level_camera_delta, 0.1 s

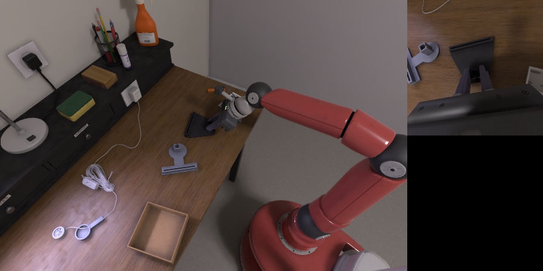R 20 637 503, -61 78 14, 23 1 97, 20. Camera 662, -1 81 58, 100 1 0

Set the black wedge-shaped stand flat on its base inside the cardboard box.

R500500500501500500492
